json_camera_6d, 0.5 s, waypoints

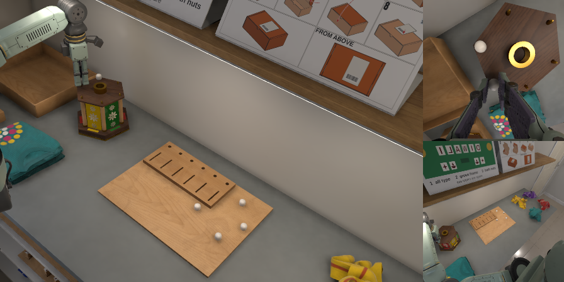R -445 -213 1476, -9 75 65, 43 62 -65, 18. Base. Camera 1025, 9 -75 -66
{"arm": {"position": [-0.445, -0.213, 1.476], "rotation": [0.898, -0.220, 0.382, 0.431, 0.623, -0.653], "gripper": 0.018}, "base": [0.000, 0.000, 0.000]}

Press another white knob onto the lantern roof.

{"arm": {"position": [-0.447, -0.203, 1.486], "rotation": [0.898, -0.221, 0.381, 0.431, 0.623, -0.653], "gripper": 0.008}, "base": [0.000, 0.000, 0.000]}
